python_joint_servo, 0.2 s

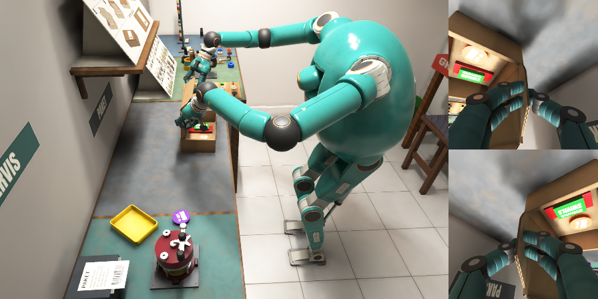R joints 66 51 -38 88 71 -67 -111, 630 -158 156, 41 41 -81, -84 52 -16, 0, tips 0 -8 145, 12 6 146, -12 7 146. L joints 78 55 -59 92 75 -55 -94, 620 110 158, 42 -41 -81, 81 57 13, 0, tips 0 9 145, 12 -5 146, -12 -6 147. Torso joints 454. Base. Camera 448 1083 838, 2 -77 -63, -100 -3 0
right.servo_j([1.144, 0.884, -0.657, 1.530, 1.236, -1.165, -1.942])
right.gripper.move(0.000)
right.move_thumb(0.000, -0.008, 0.145)
right.move_index(0.012, 0.006, 0.146)
right.move_middle(-0.012, 0.007, 0.146)
left.servo_j([1.361, 0.958, -1.033, 1.597, 1.300, -0.960, -1.646])
left.gripper.move(0.000)
left.move_thumb(0.000, 0.009, 0.145)
left.move_index(0.012, -0.005, 0.146)
left.move_middle(-0.012, -0.006, 0.147)
torso.move(0.454)
base.move(0.000, 0.000, 0.000)

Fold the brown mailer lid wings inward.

right.servo_j([1.084, 0.887, -0.631, 1.636, 1.137, -1.141, -1.643])
right.move_thumb(0.000, 0.012, 0.134)
right.move_index(0.012, -0.007, 0.139)
right.move_middle(-0.012, -0.010, 0.138)
left.servo_j([1.315, 0.964, -1.021, 1.707, 1.122, -0.950, -1.279])
left.move_thumb(0.000, -0.011, 0.135)
left.move_index(0.012, 0.010, 0.137)
left.move_middle(-0.012, 0.010, 0.138)
